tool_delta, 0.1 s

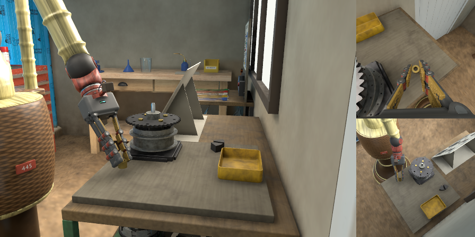R -149 288 732, 44 79 -42, -69 0 -72, 22. Base. Camera 353, 0 25 97, 100 0 0

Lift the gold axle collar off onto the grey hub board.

R498500503500500500488 B500500500
